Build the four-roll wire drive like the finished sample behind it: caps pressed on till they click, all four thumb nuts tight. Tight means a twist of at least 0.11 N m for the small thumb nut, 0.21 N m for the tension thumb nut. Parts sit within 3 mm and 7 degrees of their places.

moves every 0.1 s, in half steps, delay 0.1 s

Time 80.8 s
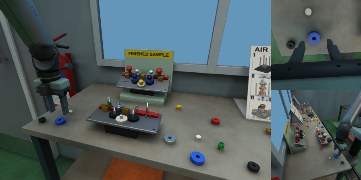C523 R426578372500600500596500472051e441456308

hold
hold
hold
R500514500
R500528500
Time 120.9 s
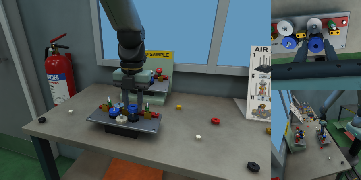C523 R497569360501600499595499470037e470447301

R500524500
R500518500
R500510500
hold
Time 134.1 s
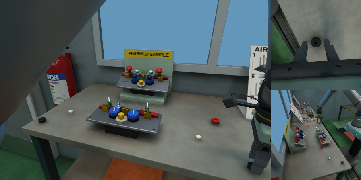C523 R574586320500600500551500586039e523461287

hold
R500504500
R500500500500500500481
hold
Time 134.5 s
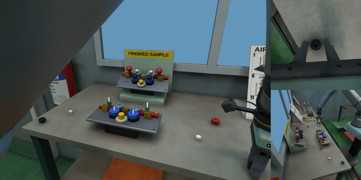C523 R574589320500600500552500585039e524463288

hold
hold
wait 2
R495488503500498500500
R487474507500494500500
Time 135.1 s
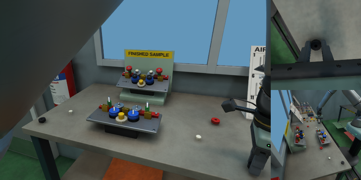C523 R574588320500600500552500586024e523462288

R465464517500482500500
R443460529500472500500
R427462537500468500500e450464505
R423468538500464500500
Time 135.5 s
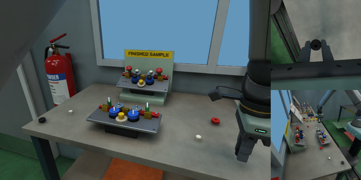C523 R565580325500600500538500593024e517457287

R421472539500462500500
R422472541498462501500
R422470541498462501500
R424470540501464502500
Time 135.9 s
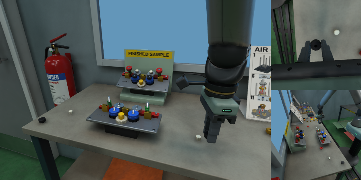C523 R547574334501600500509500600024e507450287

R421472539501464502500
R422472541500462500500
R422470541500462500500
R421472539501464502500
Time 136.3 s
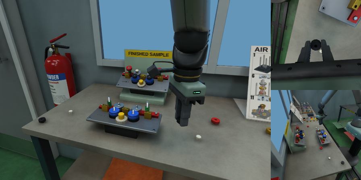C523 R530567343501600500480500598024e499446287

R424472540501462502500
R424472540500462500500
R424472540500464500500
R427474537500466500500
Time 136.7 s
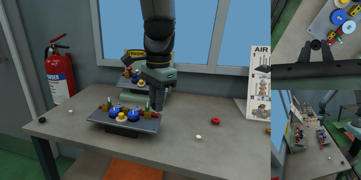C523 R512561352500600500453500588024e492443286

R438480533500470500500
R449488526500476500500
R463496518501482502500
R476502512501488502500
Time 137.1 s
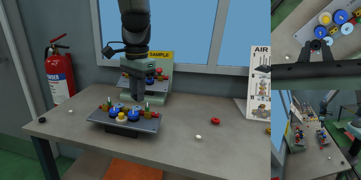C523 R499557358500600500435500576024e488442288

R489506507
R497508503
R500504500500500500500
hold
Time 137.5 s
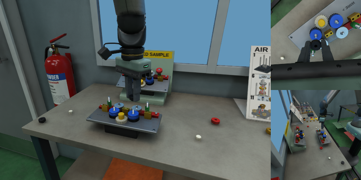C523 R497558360500600500433500574024e488443289

hold
R500510500500500500490
R500520500
R500530500
R500536500
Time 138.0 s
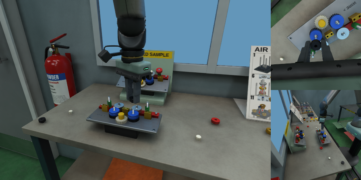C523 R497560360500600500432500574023e488444290

R500534500
R500526500
R500518500
R500516500
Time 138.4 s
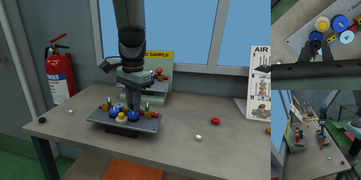C523 R497567360500600500432500574023e490446294

hold
R500502500
hold
hold
R500502500500520500500
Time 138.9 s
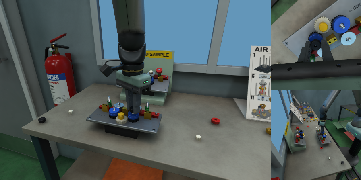C523 R497569360500600500432500574023e491447295

R500502500500544500500
R500502500500572500500e471498509
R500502500500594500500
R500502500500606500500
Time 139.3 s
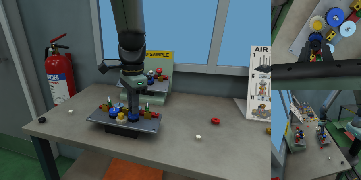C523 R497569360500600500468500595023e487447296

R500502500500608500500
R500502500500608500500
R500502500500608500500
R500502500500608500500
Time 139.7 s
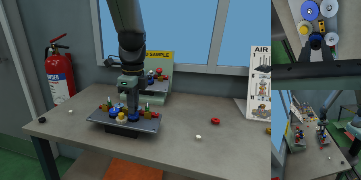C523 R497569360500600500547500588023e481446298

R499502498500608500500
R499502498500608500500
R500502500500608500500
R500502500498608501500
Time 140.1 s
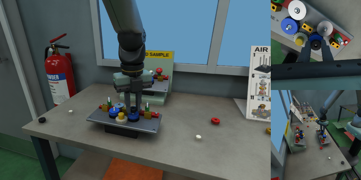C523 R497569359500600500597500525023e475446300

R500502500500608500500
R500502500500608500500e464506513
R500502500500606500500
R500502500500606500500
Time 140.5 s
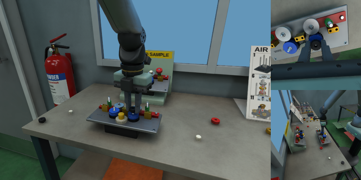C523 R497569359500600500584500445023e468447302

R500502500500608500500
R500502500500606500500
R500502500500606500500
R500502500500606500500
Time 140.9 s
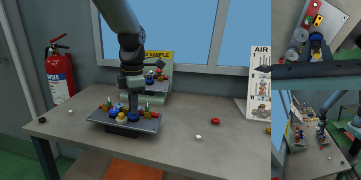C523 R497569360500600500517500401023e460449304

R500502500500606500500e458516515
R500502500500608500500
R500502500500608500500
R500502500500606500500
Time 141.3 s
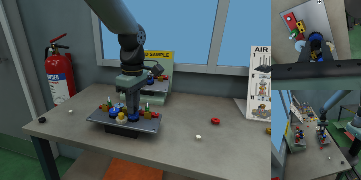C523 R497569360500600500439500421023e452452307

R500502500500602500500
R500502500500580500500
R500502500499554498500
R500502500500528500500
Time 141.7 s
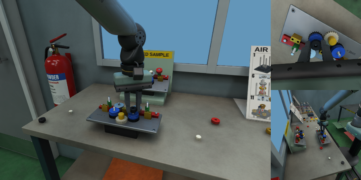C523 R497569360500600500403500477023e445456310

R500502500500508500500
hold
hold
R500502500500500500514
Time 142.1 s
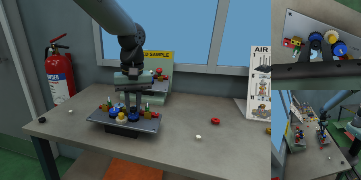C523 R497569360500600500401500485023e443457310

R499502498500494500508
R499500498500468500500
R500498500500440500500
R500500500500416500500
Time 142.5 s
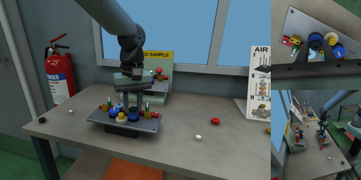C523 R497569359500600500405500468031e445456310

R500500500500400500500e530484490
R500500500500394500500
R501500502500392500500
R502500499500392500500
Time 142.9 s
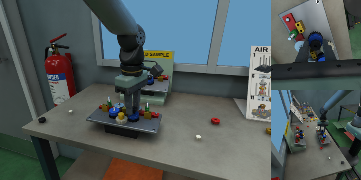C523 R497570359500600500454500411031e451452308

R500498500500394500500
R500500500500394500500
R500500500500394500500
R499500498500394500500
